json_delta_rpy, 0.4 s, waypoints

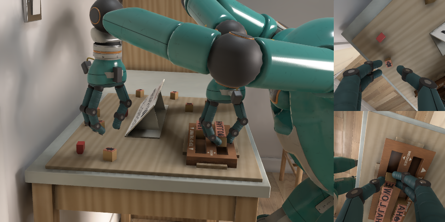R 340 169 50, -1 -1 -100, 99 15 -1, 16, tips 0 -17 145, 12 14 145, -12 18 147. L 605 196 89, 0 0 -100, -78 -63 -1, 31, tips 0 25 146, 12 -23 146, -12 -23 146. Base. Camera 559 1097 382, -9 -96 -28, -100 8 3

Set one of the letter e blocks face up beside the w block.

{"right": {"position": {"x": 1.6, "y": 7.0, "z": -1.0}, "rotation": {"roll": 0.2, "pitch": 0.0, "yaw": 0.0}, "grip": 0.02, "thumb": {"thumb_x": 0.0, "thumb_y": 2.4, "thumb_z": -1.0}, "index": {"index_x": 0.0, "index_y": 1.0, "index_z": 0.0}, "middle": {"middle_x": 0.0, "middle_y": -5.9, "middle_z": -2.0}}, "left": {"position": {"x": 0.1, "y": 0.0, "z": 0.0}, "grip": 0.25, "thumb": {"thumb_x": 0.0, "thumb_y": 0.1, "thumb_z": 0.0}, "index": {"index_x": 0.0, "index_y": -0.1, "index_z": -0.1}, "middle": {"middle_x": 0.0, "middle_y": 0.3, "middle_z": -0.1}}, "base": {"forward": 0.0, "left": 0.1, "turn_left": 0.0}}
